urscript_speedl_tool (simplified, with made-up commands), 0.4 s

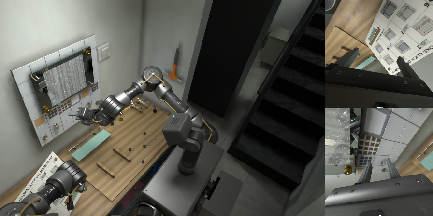R -338 927 833, -84 42 33, 52 81 28, 41. L -296 1048 509, -28 91 32, -96 -28 -4, 110. Base. Camera 1315, 8 70 71, 99 -12 0

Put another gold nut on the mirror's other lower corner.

right: speedl(in_tool([0.090, 0.181, 0.030, -0.31, -0.18, 0.65]), a=5)
right: rq_move(163)
left: speedl(in_tool([0.000, 0.000, 0.000, 0.00, 0.00, 0.00]), a=5)
left: rq_move(0)
set_base([0.000, 0.000, 0.000])
